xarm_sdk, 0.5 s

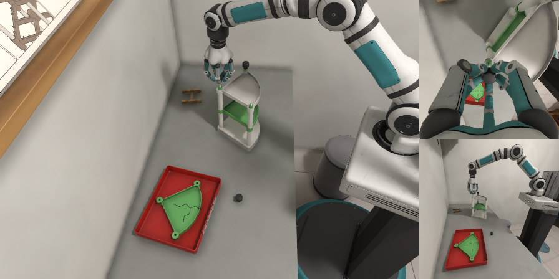R 706 -71 320, 0 0 -100, -85 53 0, 24, tips 0 -20 146, 19 -6 146, 12 16 146, -12 16 146, -19 -7 146. Base. Camera 233 787 1110, 34 -54 -77, -88 -48 -5
arm.set_servo_cartesian([706.1, -71.4, 319.5, 180.0, -0.2, -121.8])
arm.set_gripper_position(128)
arm.move_thumb(0.0, -19.7, 145.8)
arm.move_index(18.7, -6.0, 145.9)
arm.move_middle(11.5, 16.3, 146.0)
arm.move_ring(-12.3, 16.0, 146.1)
arm.move_little(-19.1, -6.6, 145.9)
base.move(0.0, 0.0, 0.0)

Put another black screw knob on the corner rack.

arm.set_servo_cartesian([706.5, -71.2, 299.3, 180.1, -0.2, -121.8])
arm.set_gripper_position(50)
arm.move_thumb(0.0, -10.8, 141.1)
arm.move_index(7.2, -2.3, 139.4)
arm.move_middle(4.3, 6.2, 139.8)
arm.move_ring(-4.1, 5.6, 139.6)
arm.move_little(-8.0, -2.5, 140.1)
base.move(0.0, 0.1, 0.0)
